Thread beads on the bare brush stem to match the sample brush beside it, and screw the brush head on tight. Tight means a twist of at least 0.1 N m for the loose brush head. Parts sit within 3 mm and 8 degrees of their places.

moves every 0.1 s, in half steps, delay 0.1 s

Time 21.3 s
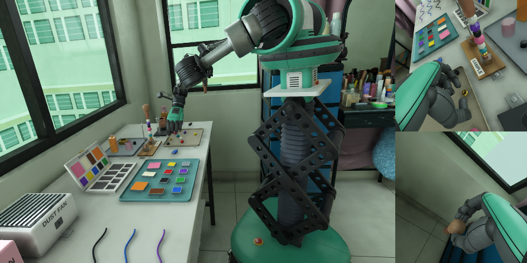C520 R507550612500600500509500600026t515525624i523566625m507566625r490543556l478542551e587484599 L460595513483598501511501599011t517472606i517435608m506457574r490459566l478461559e493519463

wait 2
L500502496
L500506492
L500508490
L498508492
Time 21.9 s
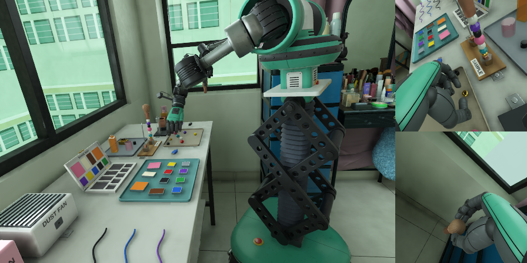C520 R507550612500600500509500600026t515525624i523566625m507566625r490543556l478542551e587484599 L460596512483598501511501599011t517472606i517435608m506457574r490459566l478461559e492519462

L498510494
L500510494
L500510496
L500510498
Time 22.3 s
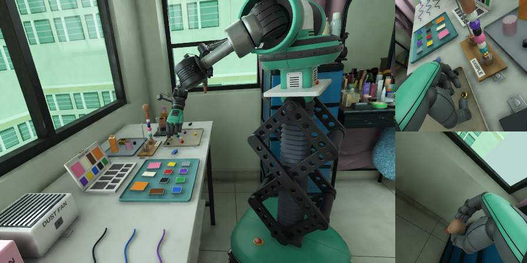C520 R507550612500600500509500600026t515525624i523566625m507566625r490543556l478542551e587484599 L460598511483598501511500599011t517472606i517435608m506457574r490459566l478461559e493520461

L500512500
L502512502
L500510500502498500500
L500506500
